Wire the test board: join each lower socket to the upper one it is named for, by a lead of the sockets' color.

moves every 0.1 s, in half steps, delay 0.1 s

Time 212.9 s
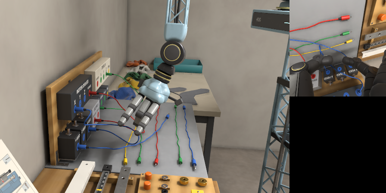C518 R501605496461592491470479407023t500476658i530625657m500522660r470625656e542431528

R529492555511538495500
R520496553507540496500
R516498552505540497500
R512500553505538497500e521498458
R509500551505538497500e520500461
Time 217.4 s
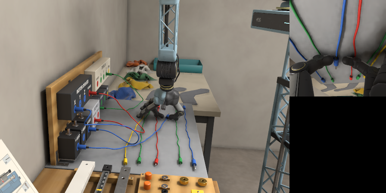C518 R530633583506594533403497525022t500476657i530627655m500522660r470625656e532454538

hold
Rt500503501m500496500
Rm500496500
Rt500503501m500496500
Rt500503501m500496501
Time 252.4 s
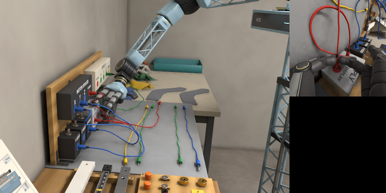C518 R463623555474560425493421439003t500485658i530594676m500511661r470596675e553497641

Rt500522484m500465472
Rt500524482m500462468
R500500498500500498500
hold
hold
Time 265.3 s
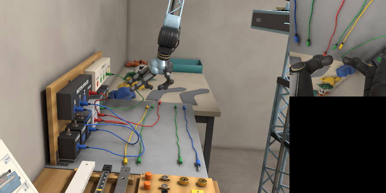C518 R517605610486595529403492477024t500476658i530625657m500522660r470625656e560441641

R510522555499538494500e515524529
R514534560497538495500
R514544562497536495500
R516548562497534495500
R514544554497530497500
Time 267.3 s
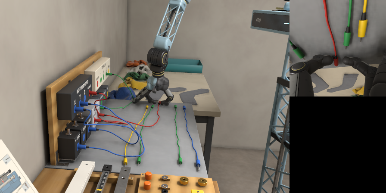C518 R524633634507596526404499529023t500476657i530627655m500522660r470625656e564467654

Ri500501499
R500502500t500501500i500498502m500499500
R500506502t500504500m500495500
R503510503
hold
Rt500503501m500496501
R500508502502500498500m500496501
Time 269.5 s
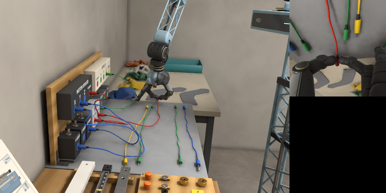C518 R524625633507596527404499529005t500484657i530607671m500512661r470605672e564459653

hold
Ri500496502r500499500
hold
Ri500497501
R507480494500496502500r500498500
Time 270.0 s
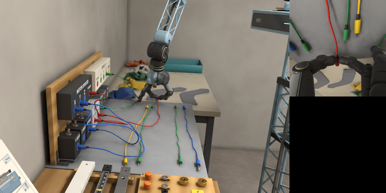C518 R524625633507596527404499529005t500484657i530599675m500512661r470599675e564460653

R518452488501490506500i500497501r500497501e518454506
R523428474502482510500i500497501r500497501e523432503
R524422462500474510500e521424495
R513434450500468510500t500512493r500498501e514436489
R501452442500466510500t500514492m500476484e505458487
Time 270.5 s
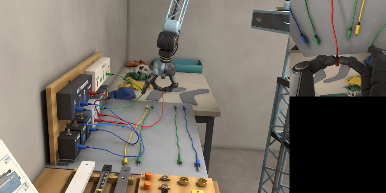C518 R528610627496596528401492513005t500484657i530595676m500512661r470596676e568447653

R495468440500464510500t500517490m500473481e499474488
R493472440498464509500t500519488m500469477e500482492
R492476438498464509500t500521486m500466474
R490476439496464509500t500523484m500464470
R488478439496464509500m500463469
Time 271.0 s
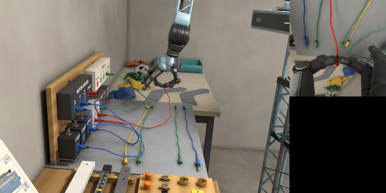C518 R526602610479595523403483480004t500484658i530595676m500512661r470594676e569439650

R487478441496464509500e501490496
R485478442496464509500e504494501
R481480445494464508500e504492501
R476482446494464508500e502492498
R472484447494464508500e502492498
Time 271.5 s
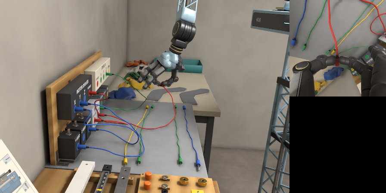C518 R522596595466594510417475451004t500484658i530595676m500512661r470594676e569436648

R468486450492464508500
R465486453491464506500
R459488456491462506500
R453490455491462506500e494496491
R450492458491464506500e492500494
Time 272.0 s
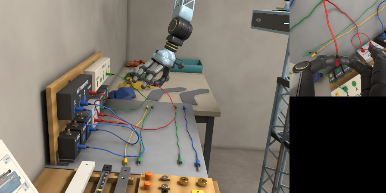C518 R512593581461591491440467428004t500484658i530595676m500512661r470594676e567433645

R446494461489464505500
R442494462489464505500
R439496465491464504500
R435496466488466503500
R427496467488468503500
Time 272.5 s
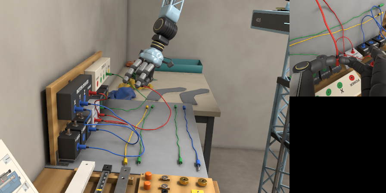C518 R497591570464588470468458415004t500484658i530595676m500512661r470594676e562432639

R425496476488472503500
R425498484488478503500i500499500m500464469
R428498492488484503500t500521486m500466473r500499500
R432498499490490502500t500518489i500496502m500470478r500497501e478526484
R453498500494494501500t500515491i500493503m500475482r500493503
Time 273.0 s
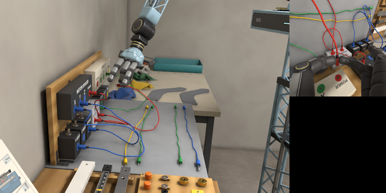C518 R478590565470584454487449415004t500484658i530594676m500512661r470594677e555436631

Rt500512493i500495502m500480487r500495502
R498498498t500511493i500499500r500499500
Ri500503499r500503499
R500500500i500505498r500505498
hold
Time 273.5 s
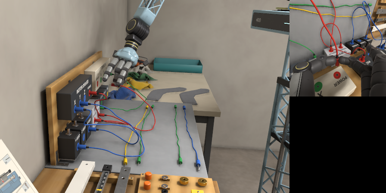C518 R473590565471583452489447416004t500484658i530591678m500512661r470591678e552438629

hold
R480498502500500498500
R460498505499498496500
R449500503499496494500
R454500504
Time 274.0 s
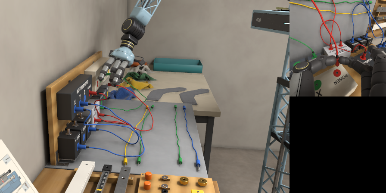C518 R468590565473583451489447416004t500484658i530593677m500512661r470593677e550438626

R462498504500500498500
R472498504500500498500
R478500503
R484500500
R492500500
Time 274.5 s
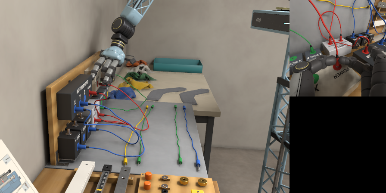C518 R460590566476583451488447416004t500484658i530593677m500512661r470593677e546441619

Rt500513493i500501500m500479486r500501499
Rt500515491m500475483
Rt500517489m500472479
Rt500519487m500469476r500501500
Rt500522484m500465470
R498498502t500523484m500464469
R497496503
R495496503
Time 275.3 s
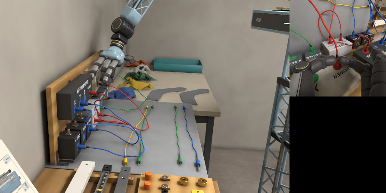C518 R459590566475583451488447416004t500484658i530594677m500512661r470594677e545441619

R489496505
R484496504
R484496504
R488496503
hold
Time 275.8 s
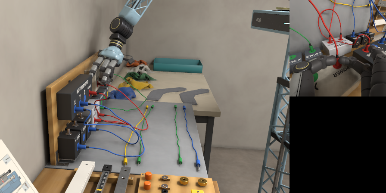C518 R458590566476583450488447416004t500484658i530594677m500512661r470594677e545442618

hold
hold
R486496503
R484496504
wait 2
R492498502t500513493m500479487
R500500500500500500500t500499500m500499500
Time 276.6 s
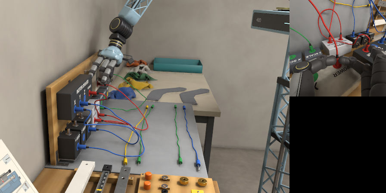C518 R458590566476583450488447416004t500484658i530594677m500512661r470594677e545442618

R502500500m500500501
R502500500t500499500m500501500
Rt500499500
R504500499m500501499
R515492505t500495499i500502499m500505499r500502499
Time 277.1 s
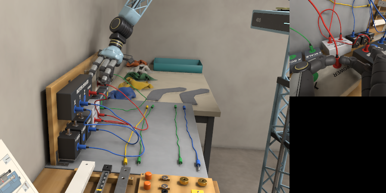C518 R458590566476583450488447416007t500483658i530594677m500513662r470594676e545441618

R529482510502500502500t500491500i500516492m500510499r500515492
R547474510509502504500t500491500i500517491r500517491
R561474507516504507500t500496500i500516490r500517490
R570482503525508509500i500513491m500502500r500515490
R576488501531510511500t500501500i500513490r500513490
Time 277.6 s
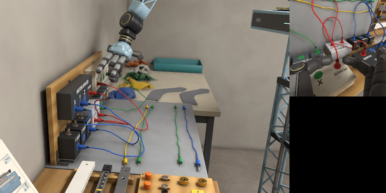C518 R469585569472586458488453412025t500475658i530612667m500523661r470612667e550432621

R589490503533510511500i500510492r500510492
R598494507531512511500e519444473
R605500513526514508500i500504497e520466496
R607508519519516504500
R600514527515524501500
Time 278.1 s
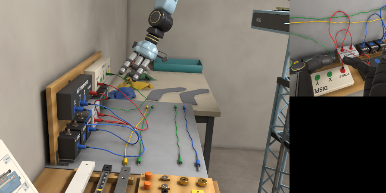C518 R494584571460590485481476405024t500475658i530623658m500523661r470624658e556417617

R589516529511530502500e504506516
R573518531508536500500e497516515
R555518535508538500500e492520508
R543520535508538498500e488522501
R534520533506538499500
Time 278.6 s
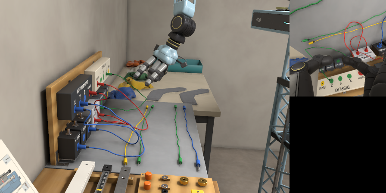C518 R514588580457590506453483413024t500475658i530625657m500523661r470624658e557420622

R530520534506538499500
R526520535506538499500
R524520534506538499500e485524497
R522518534506538499500e485526499
R524520535506538499500e486526501
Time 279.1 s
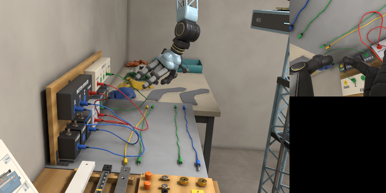C518 R521593590463590524426487434024t500475658i530625657m500523661r470624657e554426623

R524522536506538499500e486528501
R528526535503538497500e488530503
R530528534503538497500e489532507
R533530538505538497500e490536508
R539536538507538494500e488542511
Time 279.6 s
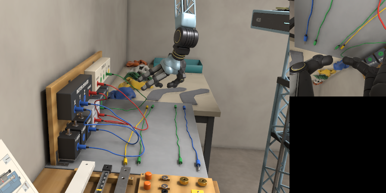C518 R529600600476589538407490464024t500475658i530625657m500523661r470624657e551433624

R546546539507536494500
R550552538505534495500
R551552536505530495500
R546546531505524495500e497552521
R529528518503514497500e499534515
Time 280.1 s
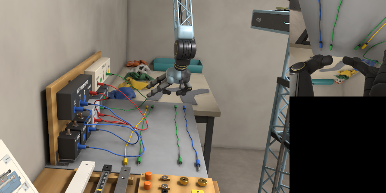C518 R542612610493588547400496494024t500475658i530625657m500523661r470624657e549446628

R510510506
hold
hold
hold
hold
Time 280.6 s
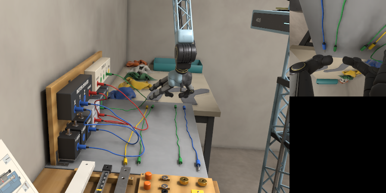C518 R544615612496587548400497498024t500475658i530625657m500523661r470624657e548451630

R500528500500504500500
R502556500500510500500e486556501
R502568498500510500500e486570503
R500560500500508500500e490562502
R502544510e497542507
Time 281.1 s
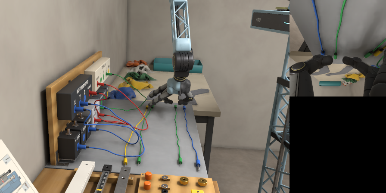C518 R544626612499587549400497503024t500475658i530625657m500523661r470624657e546460630

R502524520e505520513
R503510530e510502516
R502502536e515494523
R500500535i500499501
R497498531
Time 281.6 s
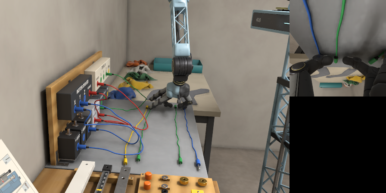C518 R544630618499587549400497504024t500475658i530626656m500523661r470624657e548466633

R486500522
R477500509i500499501
R476502501i500499501
R479504497
R490512494
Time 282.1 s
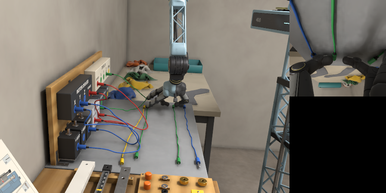C518 R540631622499587549400497505024t500475658i530625657m500523661r470624657e548464634

R500516492e495518497
R503514493e498518500
Ri500497503
hold
Ri500495504
